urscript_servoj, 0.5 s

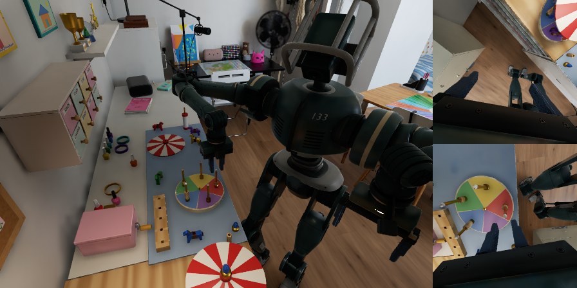R joints 101 58 -99 136 -86 86 11, 315 -194 147, 0 0 -100, -91 41 0, 28. L joints -16 120 31 122 -60 85 -138, 344 303 268, 0 0 -100, 0 -100 0, 110. Torso joints 417. Base. Camera 795 296 744, -57 -58 -58, -71 70 -1
servoj([1.7609, 1.0126, -1.7257, 2.3693, -1.4989, 1.5025, 0.1963]) # right
rq_move(190) # right
servoj([-0.2795, 2.0917, 0.5325, 2.1269, -1.0396, 1.4758, -2.4001]) # left
rq_move(0) # left
set_torso([0.417])
set_base([0.000, 0.000, 0.0000])

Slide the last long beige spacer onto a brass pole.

servoj([1.7210, 0.6232, -1.7011, 2.0478, -1.4780, 1.4813, 0.3126]) # right
servoj([-0.2782, 2.0917, 0.5330, 2.1267, -1.0386, 1.4768, -2.4001]) # left
set_base([0.000, 0.000, 0.0002])
